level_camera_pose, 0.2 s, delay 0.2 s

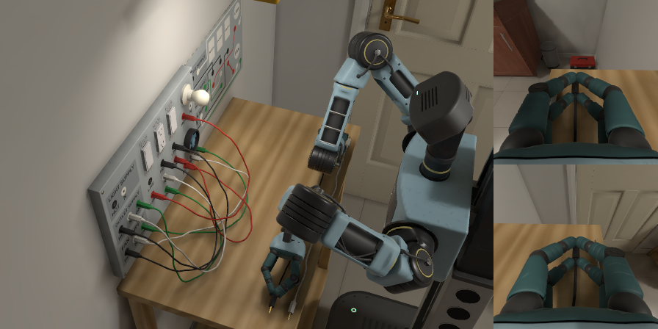R 265 1117 1215, 27 42 87, 95 1 -30, 0, tips 19 -6 131, 19 7 130, -19 9 131, -19 -9 131. L 72 1115 687, -31 40 -86, -94 0 34, 0, tips 19 6 131, 19 -6 131, -19 -10 131, -19 9 132. Base. Camera 1169, 0 71 70, 100 0 0
R566779554527542587595501470000t500500500i500500500m500500500r500500500 L518779422469540414406500534000t500500500i500500500m500500500r500500500 B500500500

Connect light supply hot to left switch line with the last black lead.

R563769550518547586597504477000t500502499i500495498m500493497r500507497 L514770423463546420409499542000t500496499i500506497m500508497r500491497
